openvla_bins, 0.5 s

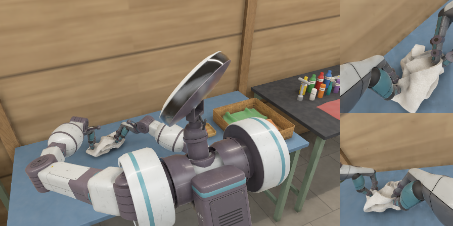R -326 163 1663, -63 75 20, -33 -50 80, 0, tips 19 49 153, 31 61 154, 6 63 154. L -477 201 1671, 6 88 47, 18 45 -87, 0, tips 22 -43 153, 31 -62 155, 8 -59 154. Base. Camera 1898, -4 -84 -55

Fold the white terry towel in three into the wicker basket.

128 101 111 133 130 125 0 128 128 128 128 128 128 128 128 128 125 93 97 133 128 121 0 128 128 128 128 128 128 128 128 128 128 128 128
